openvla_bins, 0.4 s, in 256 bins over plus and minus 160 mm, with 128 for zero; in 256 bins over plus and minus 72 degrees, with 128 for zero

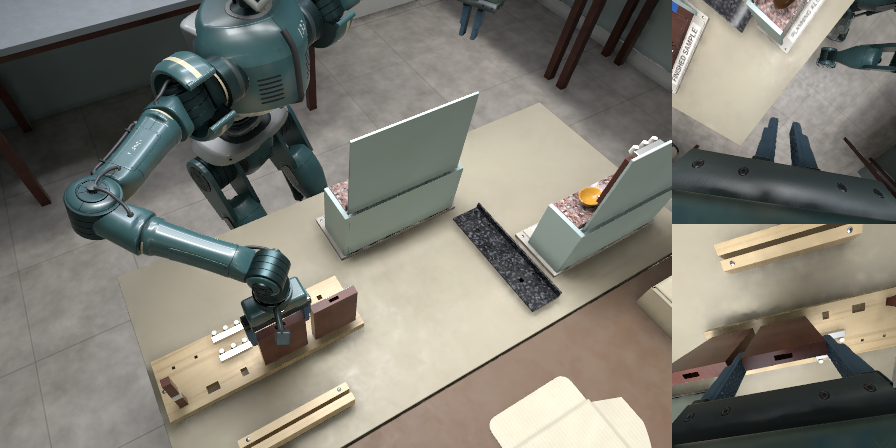R -111 202 963, -1 59 81, -88 38 -29, 101. L 313 -453 1149, -1 59 81, -81 -48 35, 18. Base. Camera 1039, 0 -59 -81

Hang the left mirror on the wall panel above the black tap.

126 108 115 128 129 128 221 128 128 128 128 128 128 42 128 128 128
